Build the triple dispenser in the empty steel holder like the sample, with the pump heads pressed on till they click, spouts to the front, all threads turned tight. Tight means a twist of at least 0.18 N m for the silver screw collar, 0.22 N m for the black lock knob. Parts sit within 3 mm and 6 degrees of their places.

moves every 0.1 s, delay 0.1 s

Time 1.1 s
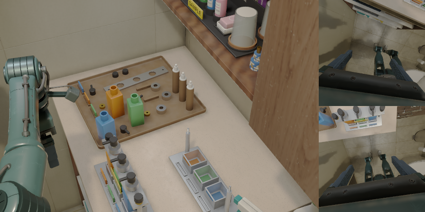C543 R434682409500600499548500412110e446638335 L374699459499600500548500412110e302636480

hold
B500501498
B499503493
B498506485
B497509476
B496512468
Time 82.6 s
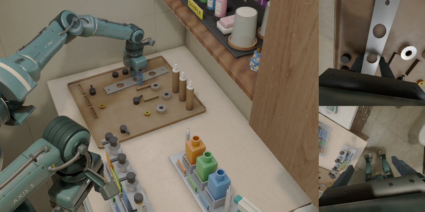C543 R463682365499600500461500408110e413638309 L475766573500600499551500414043e427675528

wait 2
L500487499
L502473497500501500500
L508460489500503500500
L514454481500506500500
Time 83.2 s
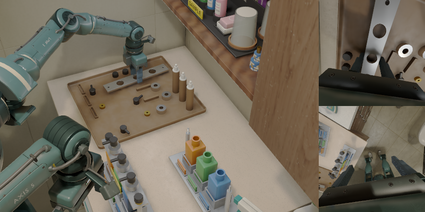C543 R463682365499600500461500408110e413638309 L475763572499600499551500414043e424674529

L518451477500507500500
L519453475500508500500
L520455472499509500500
L520458469499510500500
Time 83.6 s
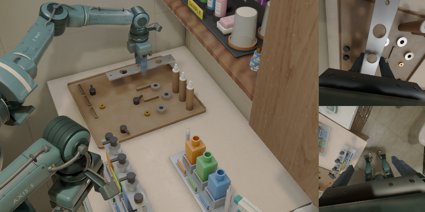C543 R463682365499600500461500408110e413638309 L482742564499600500542500409043e417669530

L521467463500513500500e502501499
L522477458500516500500e508505499
L521487456500518500500
L520494456499519500500
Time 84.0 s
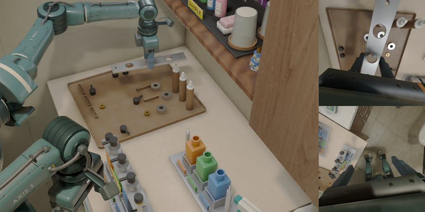C543 R463683364499600500461500408110e413638309 L490728549499600500524500403043e418669530

L519499456499519500500
L518500458499519500500
L518500457500519500500
L518501457500519500500
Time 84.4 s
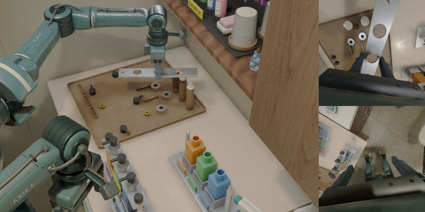C543 R463682365499600500461500408110e413638309 L498726531499600500497500400043e424671529

L518500457500519500500
L518500458499519500500
L518500457499519500500
L518500457500518500500
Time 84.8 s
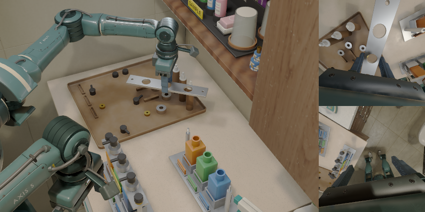C543 R463682365499600500461500408110e413638309 L506727513499600500470499405043e433673526

L518500458500518500500
L518500456500519500500
L518500456500519499500
L519501454499519499500
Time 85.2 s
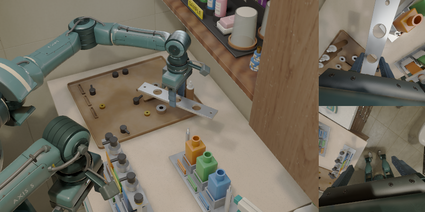C543 R463682365499600500461500408110e413638309 L513727495498600500445499416043e444677520

L520501452499518500500
L521502449500517500500
L521503448500516500500e533505467
L522503447500515500500e531504464
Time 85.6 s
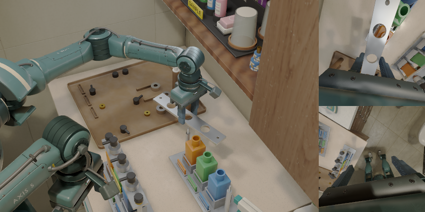C543 R463682365499600500461500408110e413638309 L521728476499600500425499433043e456681510

L521503449500514499500e529502463
L519504452500513499500
L516503460500511499500
L512502471500508500500
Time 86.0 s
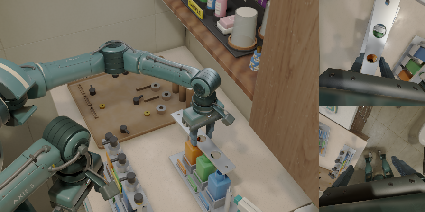C543 R463682365499600500461500408110e413638309 L530730454499600500413499451043e468682495

L507503484
L503503495
L500504501
L499503501
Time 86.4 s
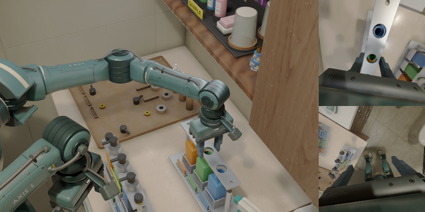C543 R463682364499600500461500408110e413638309 L534731446499600500410499457043e472683487

L499502500
hold
hold
hold
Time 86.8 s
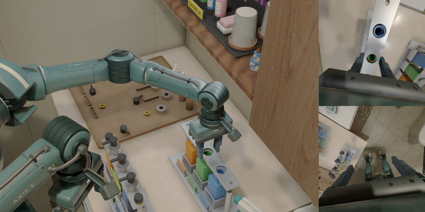C543 R463682365499600500461500408110e413638309 L533732446499600500410499457043e472683487

L500501500500501500500
L500502500
L500504500
L500504500
L500505500
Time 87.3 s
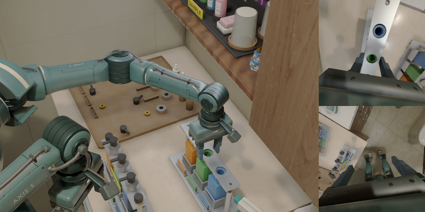C543 R463682365499600500461500408110e413638309 L533733446499600500409499458043e472684488

L500504500
L500503500
hold
hold
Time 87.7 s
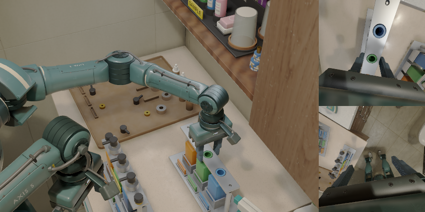C543 R463682365499600500461500408110e413638309 L534735446499600500409499458043e472684488

L500499500
hold
L500502500
L500506500
L500509500
L500509500
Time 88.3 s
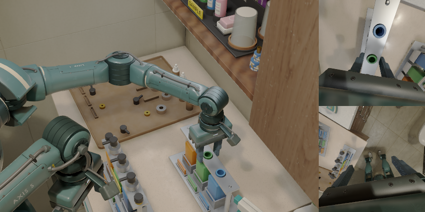C543 R463682365499600500461500408110e413638309 L534737446499600500409499458043e472685487

L500506500
L500504500
hold
hold
